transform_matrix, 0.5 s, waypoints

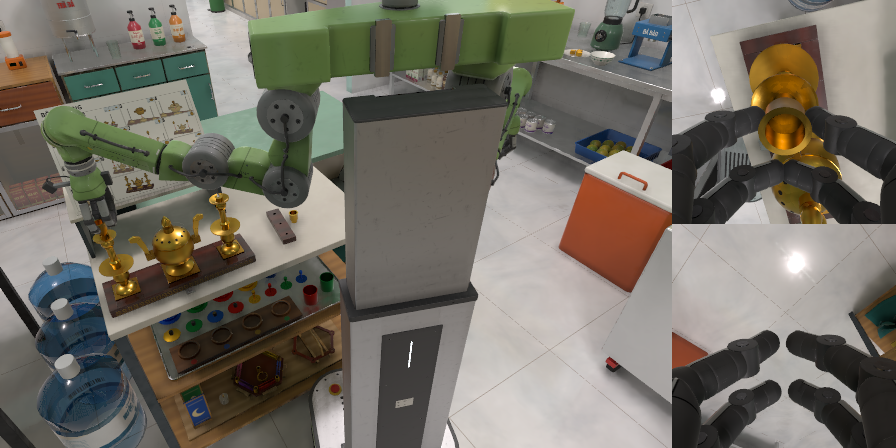R 388 -464 206, 22 -10 -97, 42 91 0, 3, tips 19 -10 146, 18 10 146, -18 10 147, -18 -10 147. L 209 666 251, 0 0 -100, 99 12 0, 23, tips 19 20 146, 18 -19 147, -18 -6 141, -18 6 142. Base. Camera -758 266 901, 78 -14 -61, -20 -98 -3
right matrix: -0.880 0.419 0.222 0.388 0.407 0.908 -0.102 -0.464 -0.244 0.001 -0.970 0.206; gripper: 0.003; thumb: 0.019 -0.010 0.146; index: 0.018 0.010 0.146; middle: -0.018 0.010 0.147; ring: -0.018 -0.010 0.147
left matrix: -0.116 0.993 -0.002 0.209 0.993 0.116 0.003 0.666 0.003 -0.002 -1.000 0.251; gripper: 0.023; thumb: 0.019 0.020 0.146; index: 0.018 -0.019 0.147; middle: -0.018 -0.006 0.141; ring: -0.018 0.006 0.142
base: 0.000 0.000 0.000

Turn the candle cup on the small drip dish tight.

right matrix: -0.880 0.419 0.222 0.388 0.407 0.908 -0.101 -0.464 -0.244 0.001 -0.970 0.206; gripper: 0.004; thumb: 0.019 -0.010 0.147; middle: -0.018 0.010 0.146
left matrix: -0.113 0.994 -0.001 0.209 0.994 0.113 0.005 0.665 0.005 0.000 -1.000 0.253; gripper: 0.041; thumb: 0.018 0.030 0.145; index: 0.018 -0.030 0.146; middle: -0.018 -0.022 0.144; ring: -0.018 0.023 0.145
